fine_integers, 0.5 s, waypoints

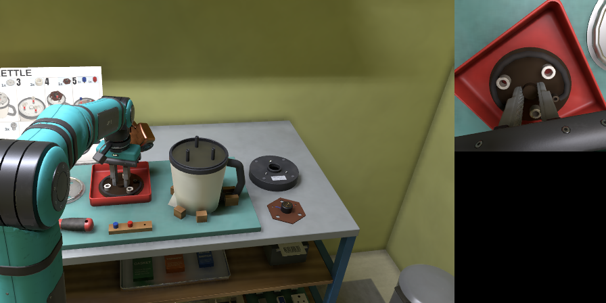R 556 -361 38, 0 0 -100, 68 73 0, 23. Base. Camera -412 10 811, 67 -51 -54, -57 -82 7
55642,-36140,3811,11561,29177,-2,2292,0,0,0

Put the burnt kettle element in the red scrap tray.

55677,-36116,3825,11561,29177,-7,3691,2,-8,-1
